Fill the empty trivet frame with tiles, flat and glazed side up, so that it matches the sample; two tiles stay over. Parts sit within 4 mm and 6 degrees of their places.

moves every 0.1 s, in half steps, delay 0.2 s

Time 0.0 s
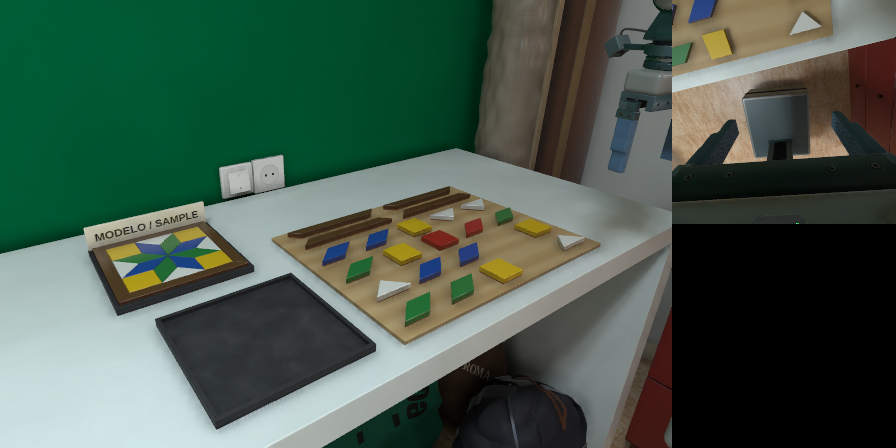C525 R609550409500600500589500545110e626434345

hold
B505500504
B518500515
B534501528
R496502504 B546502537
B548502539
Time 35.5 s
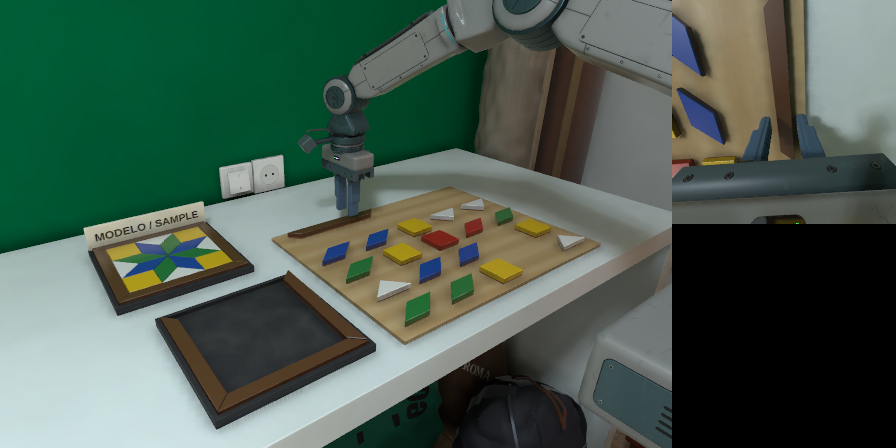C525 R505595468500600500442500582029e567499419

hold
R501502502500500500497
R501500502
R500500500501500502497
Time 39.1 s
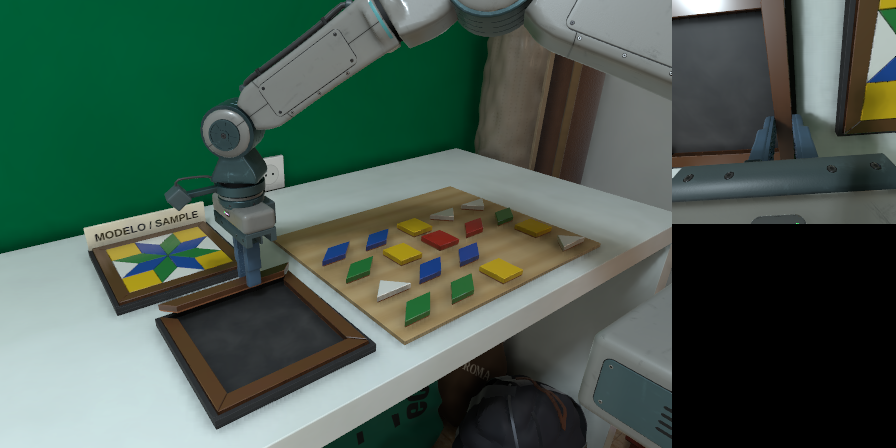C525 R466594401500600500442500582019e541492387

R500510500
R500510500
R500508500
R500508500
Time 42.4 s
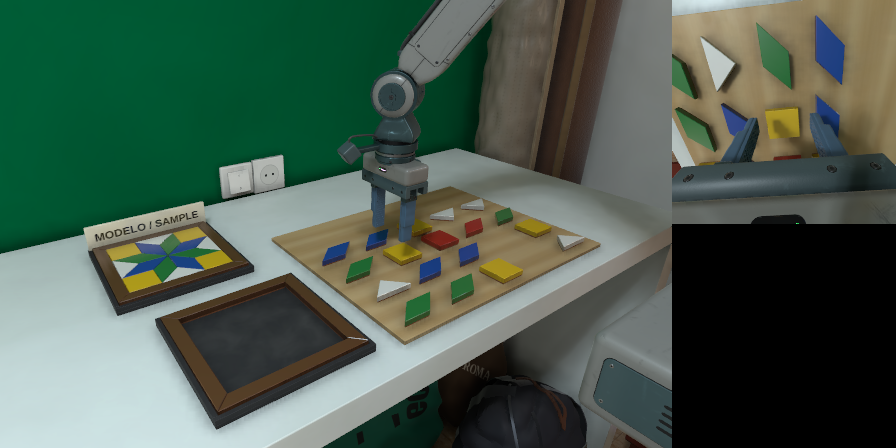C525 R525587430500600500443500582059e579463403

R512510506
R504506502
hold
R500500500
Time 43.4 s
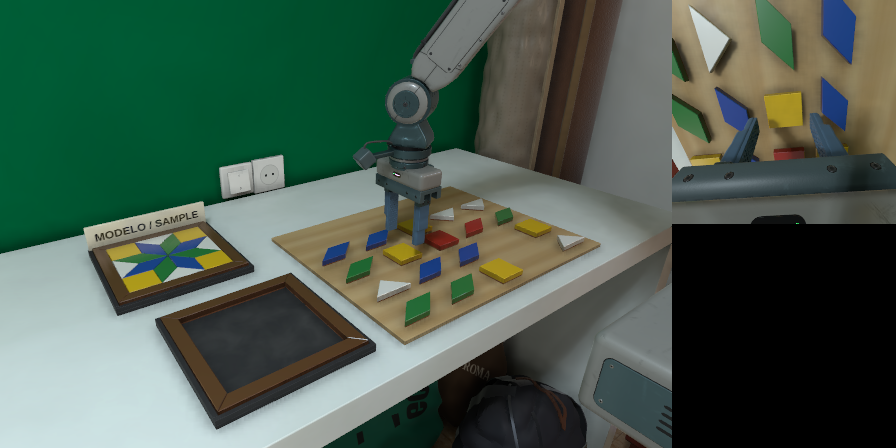C525 R529590431500600500443500582059e579465405

R499530498
R500522500500500500497
R501514502
R501510502500500500497
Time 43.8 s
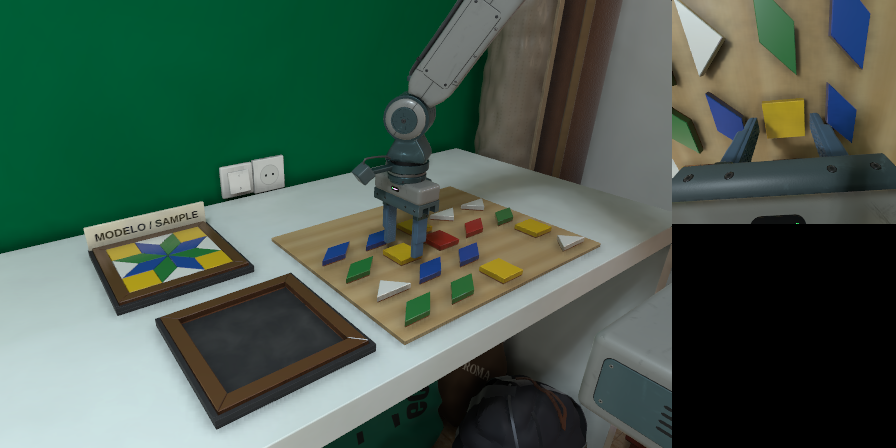C525 R528597431500600500442500582058e577469407

R500504500
R500500500500500500497
hold
R500500500500500500497
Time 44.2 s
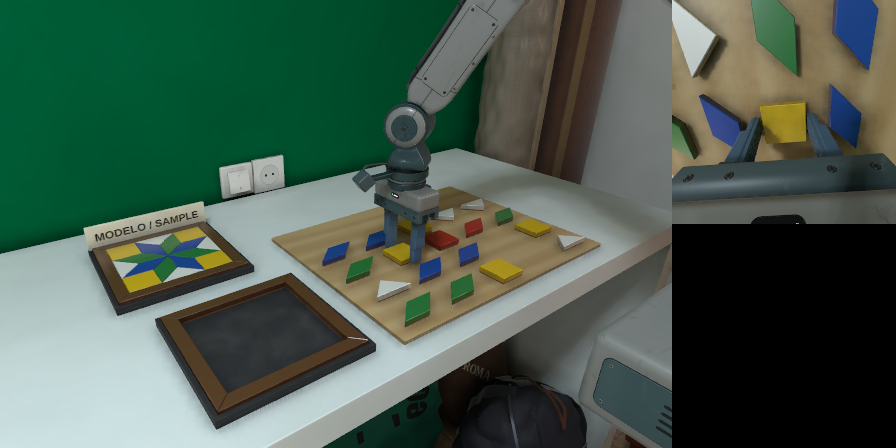C525 R528598431500600500442500582053e576470408

hold
R500500500500500500497
R500498500
R499488498
R496474495
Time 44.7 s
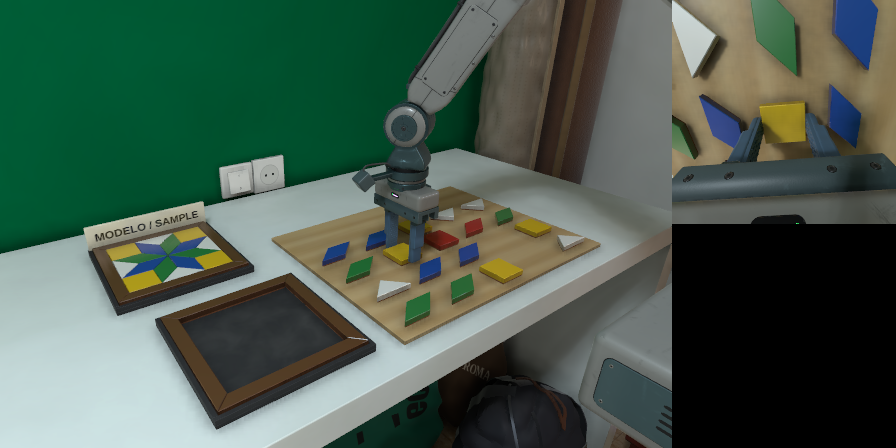C525 R528598431500600500442500582049e576470408

R480464475
R461464452
R443474428
R433488413
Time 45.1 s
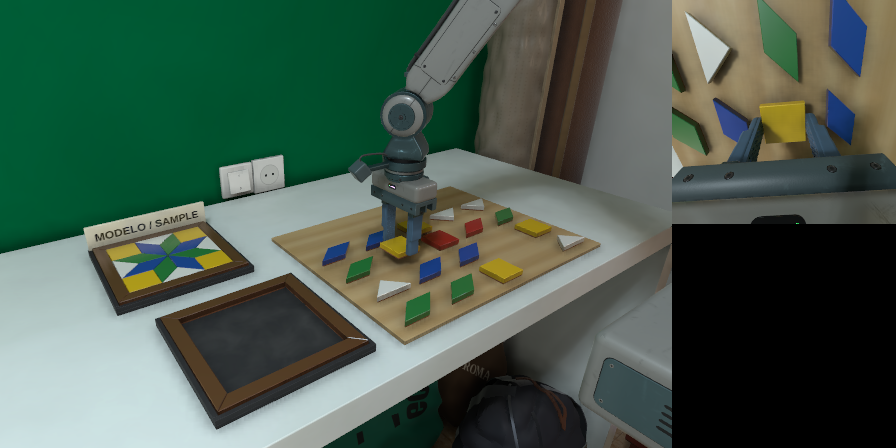C525 R526593428500600500442500582049e577467405

R428496409
R428498409
R428500409
R428500409
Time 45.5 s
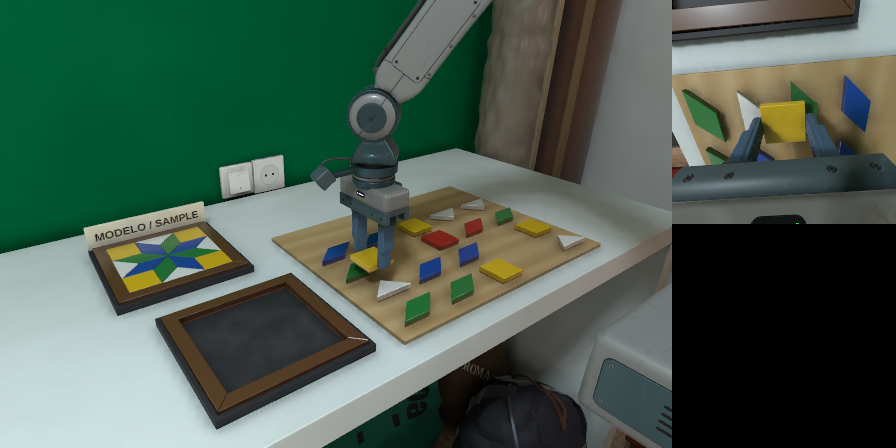C525 R511590410500600500442500582049e568465396

R428500409
R429500411
R429500411
R429500411500500503500
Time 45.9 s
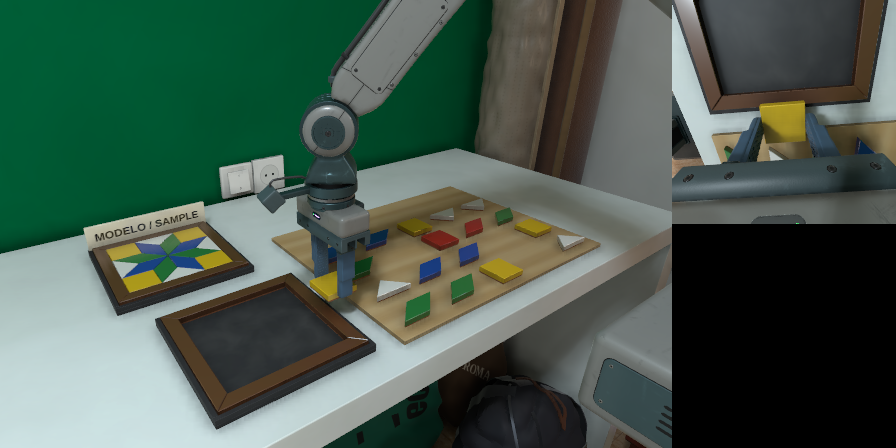C525 R494590388501600500442500582049e555468383

R432500411
R437500418
R443502428
R451504439
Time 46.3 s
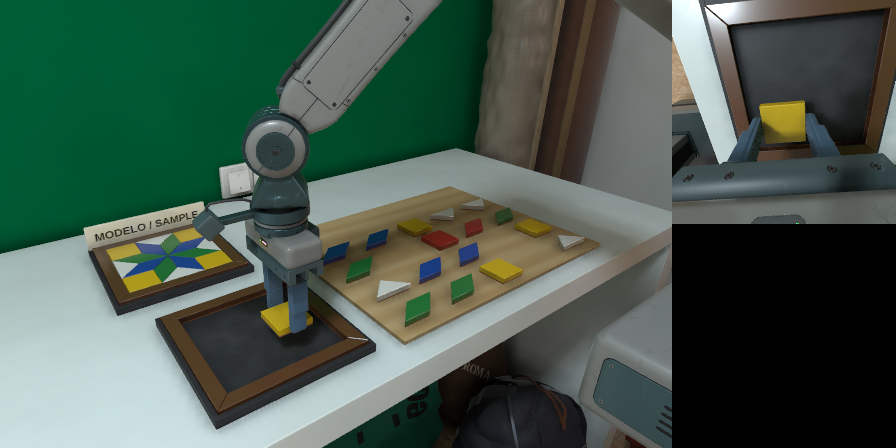C525 R481590371500600500442500582049e547472375

R463506453
R473508463
R481508477
R490508487
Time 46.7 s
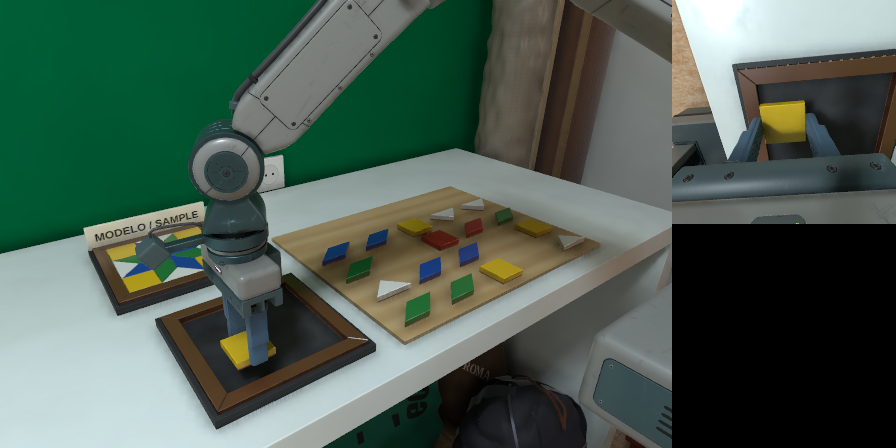C525 R471592358500600500443500582049e540478367

hold
hold
hold
R500502500
R498506501
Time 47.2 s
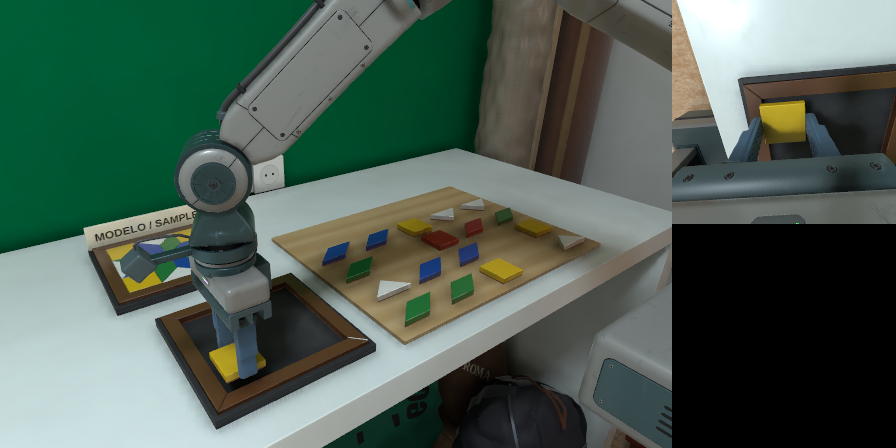C525 R470593356500600500442500582049e539480366

R498508501
R500510500
R500510500
R500510500
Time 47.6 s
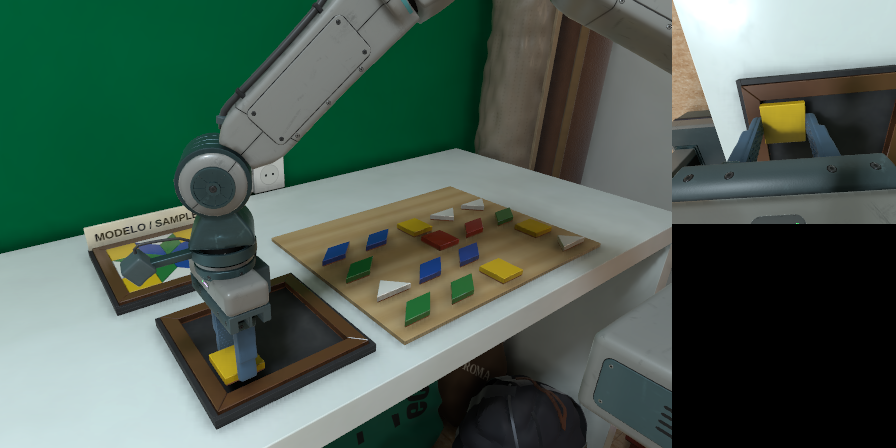C525 R469595356500600500442500582049e538481366

R500508500
R502506499
R500504500
hold
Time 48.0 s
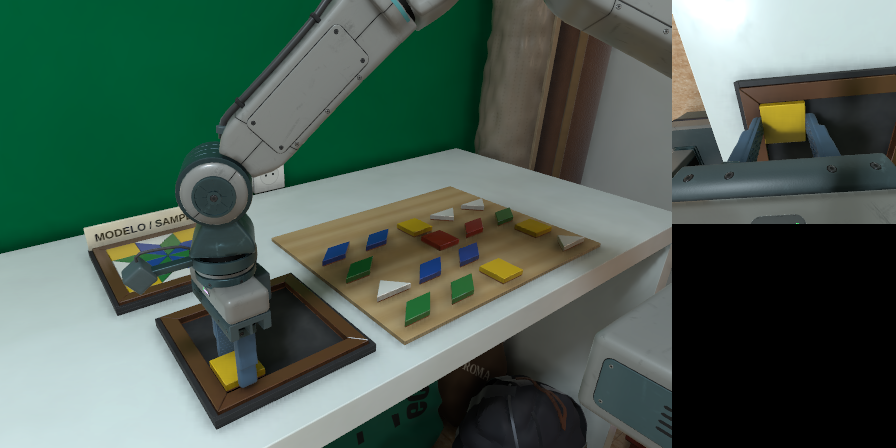C525 R469596356500600500442500582049e537482366

hold
hold
R500500500502500499506
hold
R502500499500500500500
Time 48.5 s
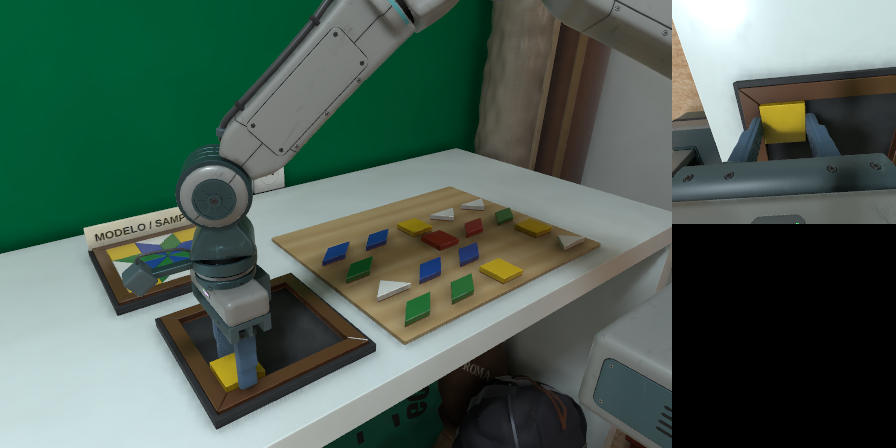C525 R469597356500600500442500582049e537483366

hold
hold
R500498500
hold
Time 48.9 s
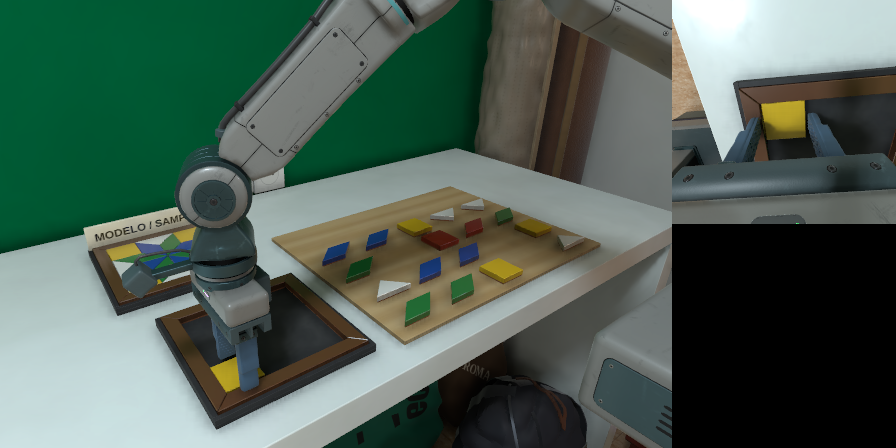C525 R469597356500600500442500582055e537483365

hold
hold
R501488502
R504474502
R520456512
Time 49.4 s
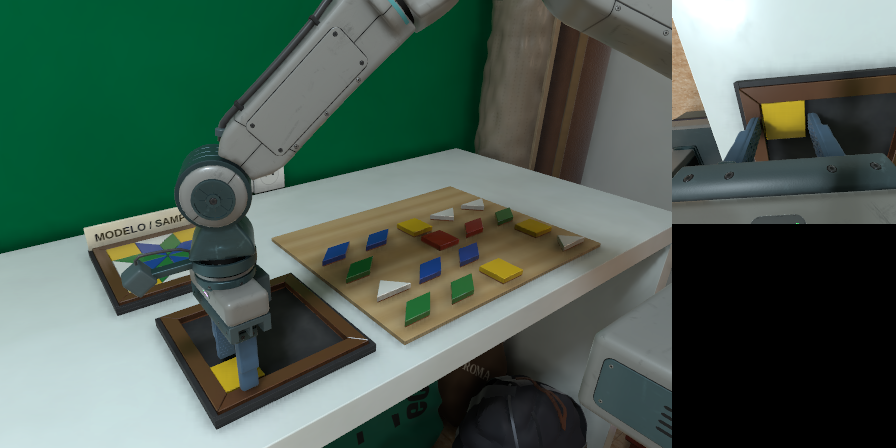C525 R469596356500600500442500582055e537482365

R541448526
R572456545
R597474558
R612490567
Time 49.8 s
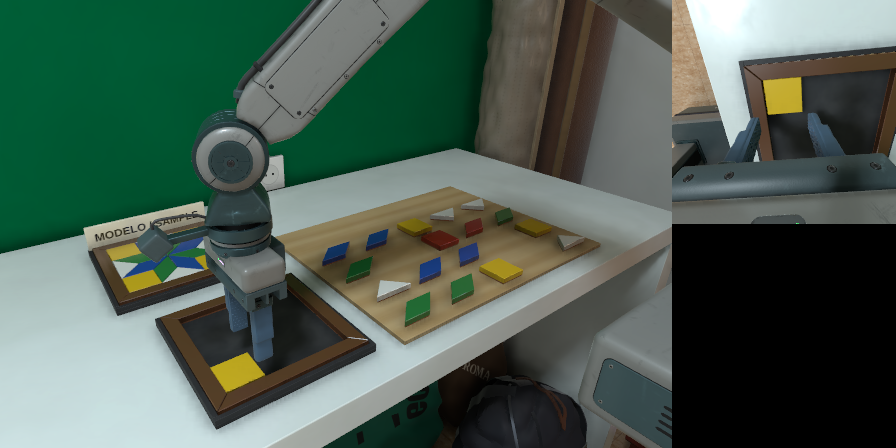C525 R478587361500600500442500582055e545471369

R613496568499500498505
R613500568
R613500568500498500500
R613500568
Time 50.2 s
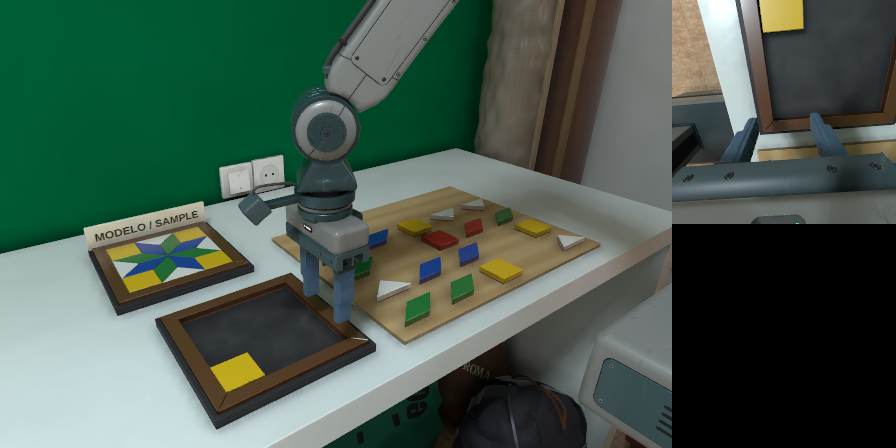C525 R502585376500600500442500582060e559460377

R613498568
R613500568
R613500568
R612500567
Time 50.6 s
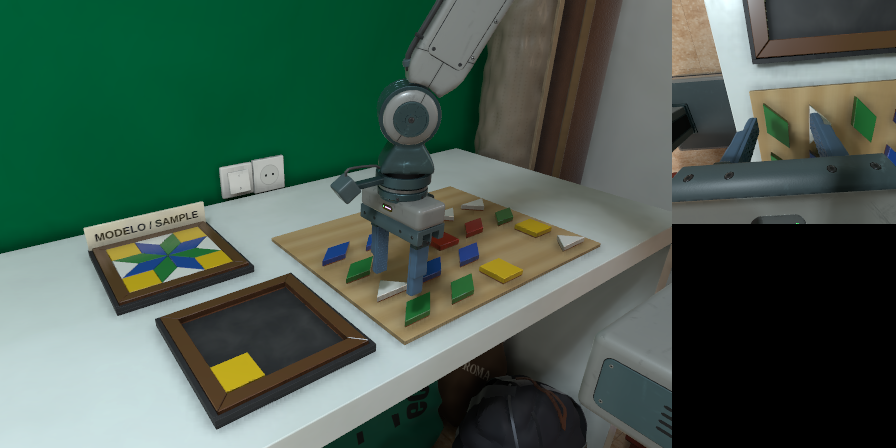C525 R523585389499600500442499581060e570454382

R608500565
R600500561
R589500554499500498500
R577498546
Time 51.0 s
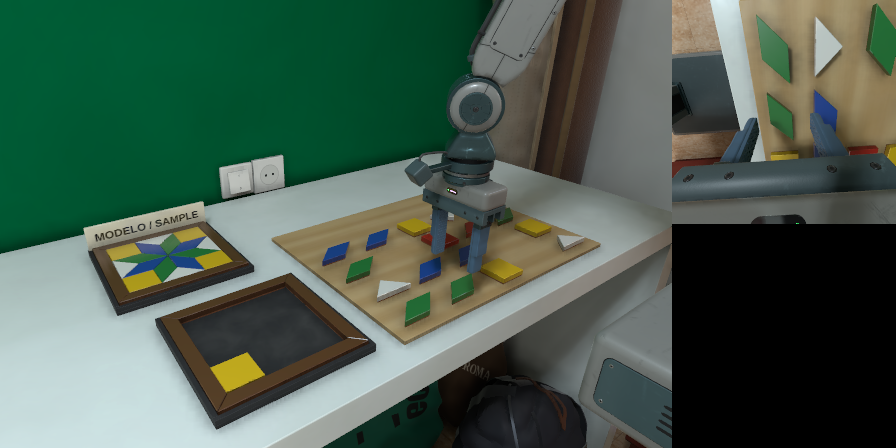C525 R549585405499600500442499581060e587449390

R567500539
R552500530
R540500524
R527500517
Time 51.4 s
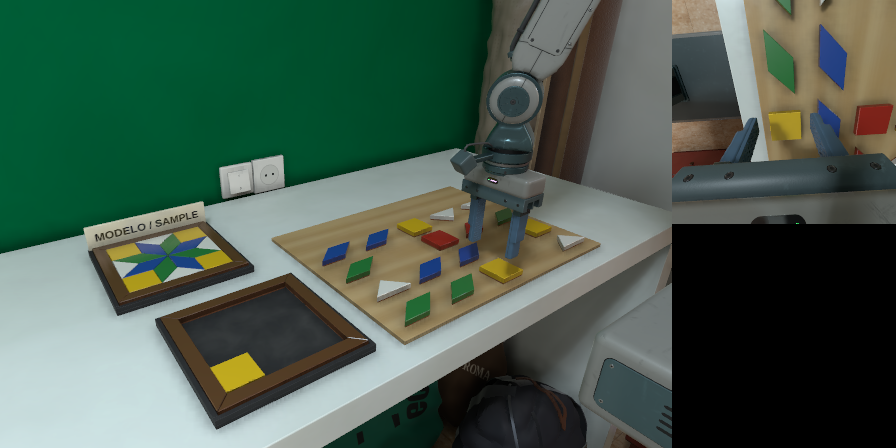C525 R563585414500600500442500581060e597448394

R516500510
hold
R503500500
hold
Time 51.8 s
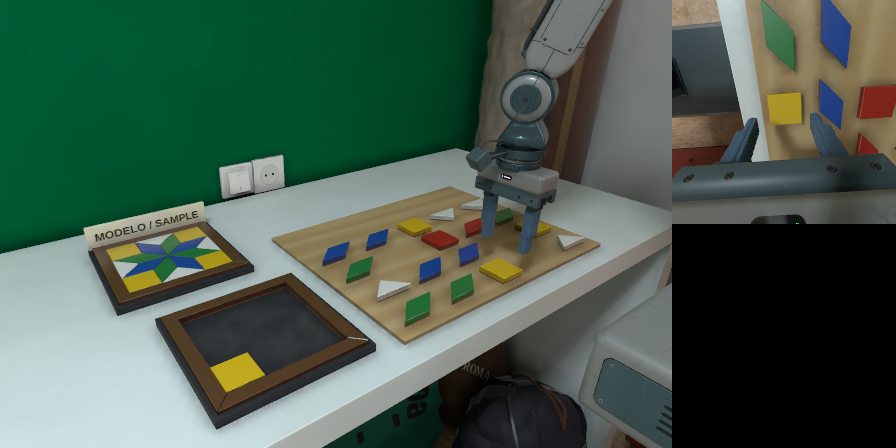C525 R567585416500600500442500581060e600448395

hold
R500512503
R500526503
R501540502
R501544502500502500500
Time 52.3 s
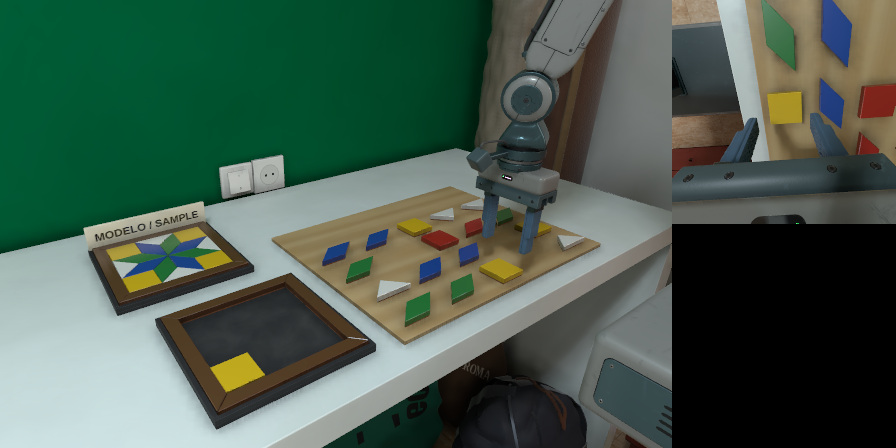C525 R568587416500600500442500581060e598449396

R502540503
R502532503500500500497
R500522500
R498512501502500499497
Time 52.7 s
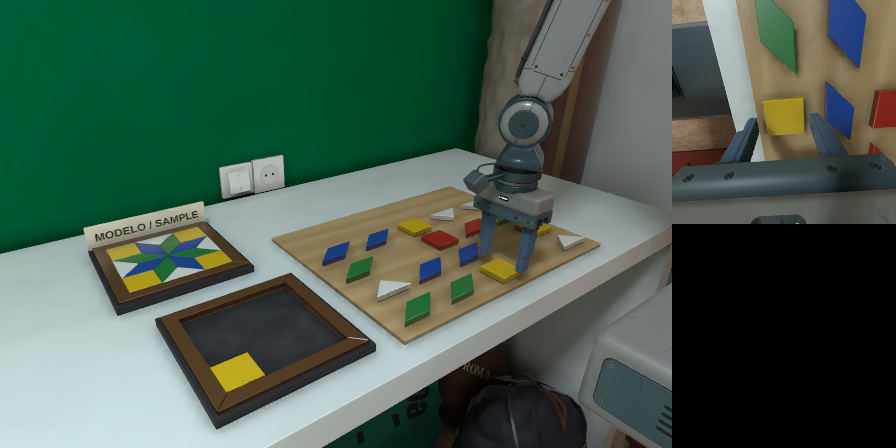C525 R568596417500600500442500582060e593455401

R500506500
R500502500500500500497
hold
R500498500500500500497
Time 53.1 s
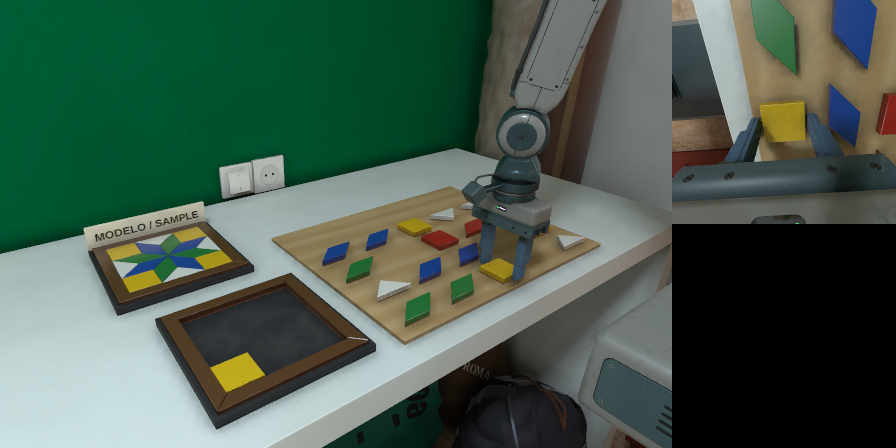C525 R568598417500600500442500582054e590456402

hold
R500500500500500500497
R500498500
R500488500
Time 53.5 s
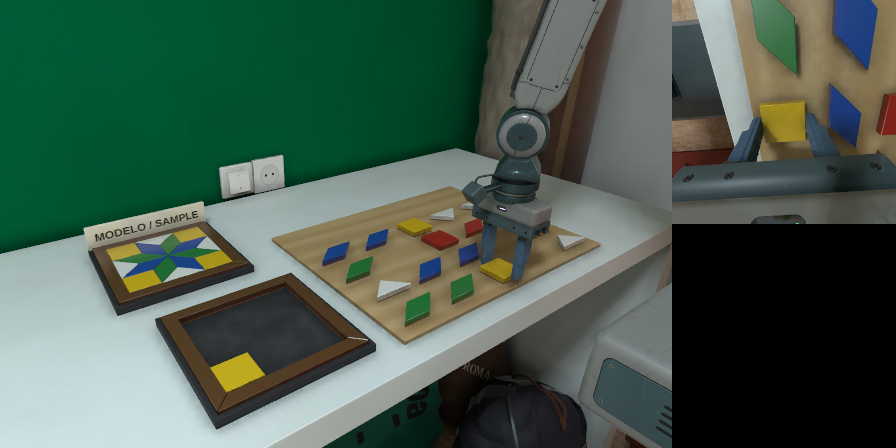C525 R568598417500600500442500582049e591456402

R493474498
R470466491
R439464482
R412474473
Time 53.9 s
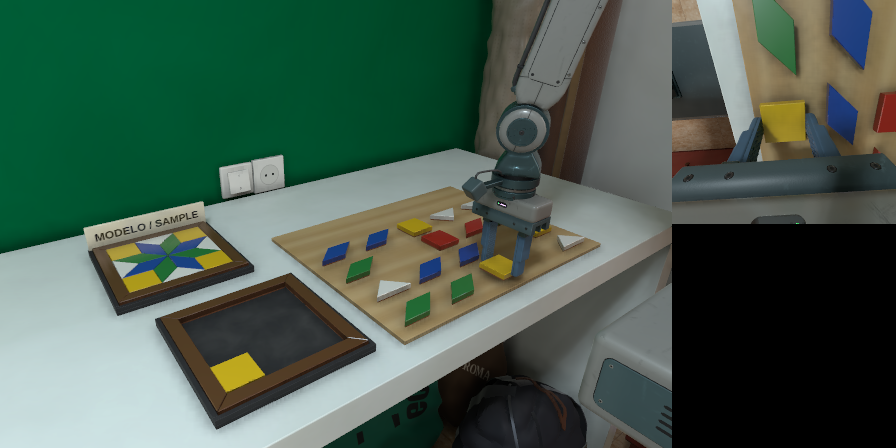C525 R567595417500600500442500582049e592453399

R395488468
R389496466
R389500466
R390500468501500502500
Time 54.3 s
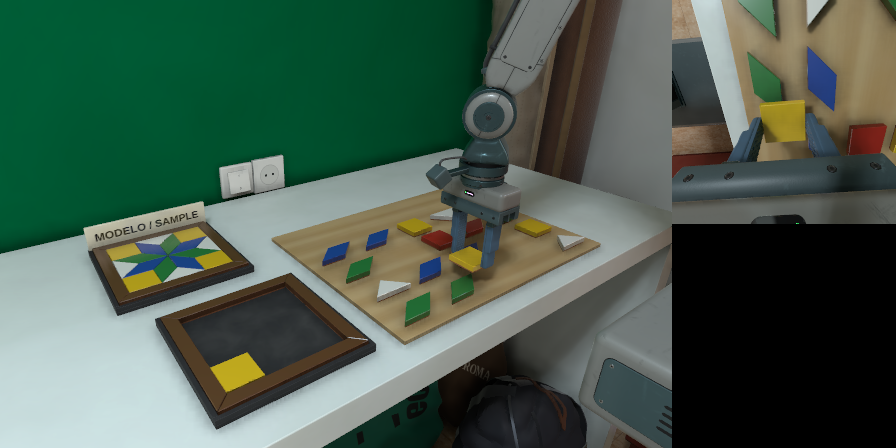C525 R547590411501600500442500581049e583454394

R390500468
R389500466
R389500466
R389500466
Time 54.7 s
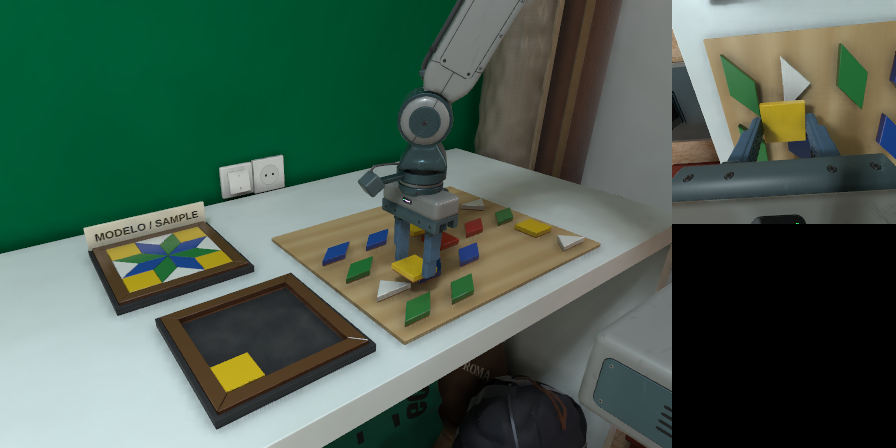C525 R523590403500600500442500582049e570459391

R389500466
R389500466
R390498468
R390498468
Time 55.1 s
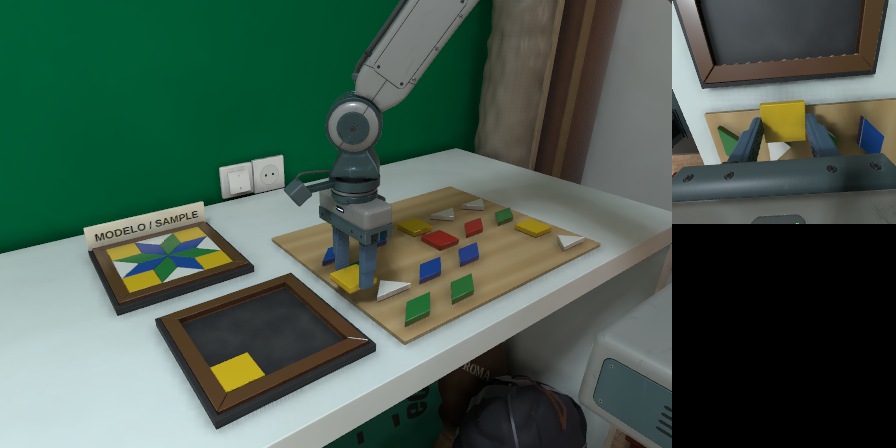C525 R499590396500600500442500582049e557468387

R390500468
R393502468
R398502469
R412502473
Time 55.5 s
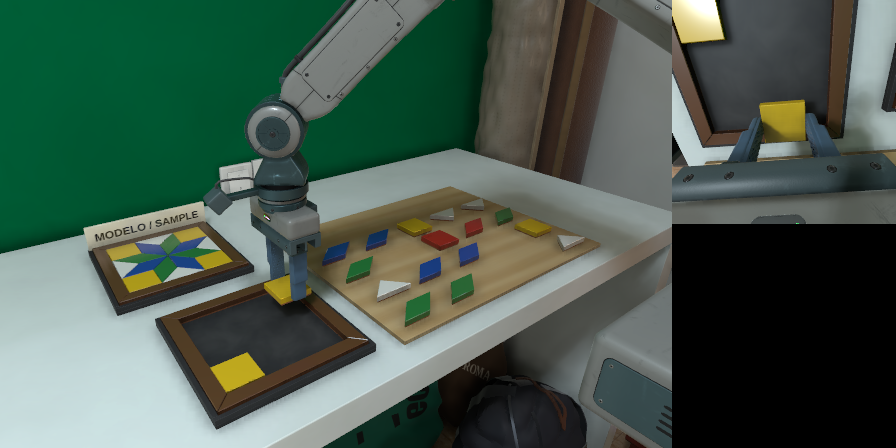C525 R476590389500600500442500582049e544481382

R426504477
R442508482
R455510485
R473512491
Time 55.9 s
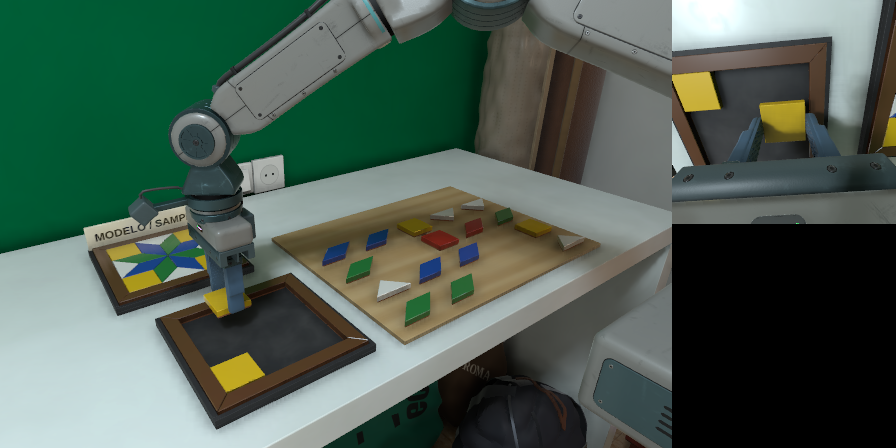C525 R458591383500600500442500582049e535494376

R486510496
R496506501
hold
hold
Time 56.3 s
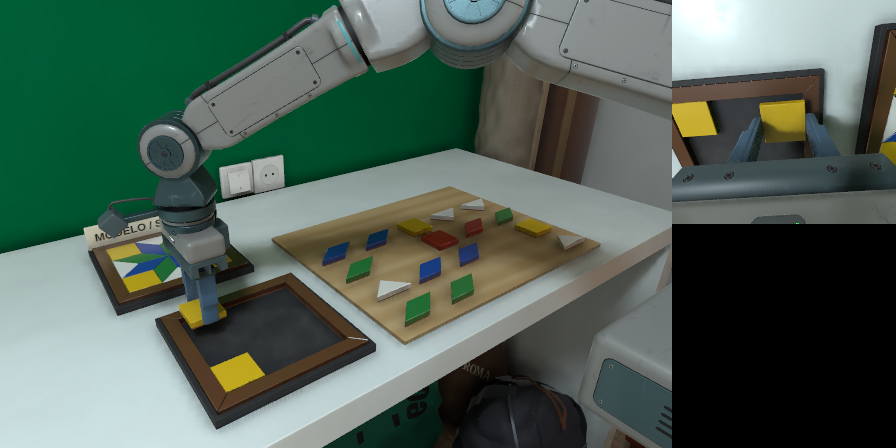C525 R453593381500600500442500582049e533499375

hold
R500502500500502500500
R500504497
R500508497
R502508499
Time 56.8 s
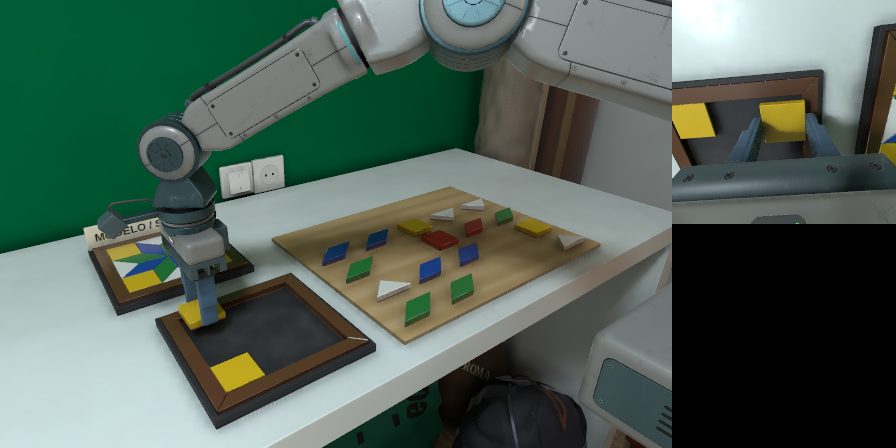C525 R453594381500600500443500582049e533500374

R501510502
R500510500
R500508500
R500504500
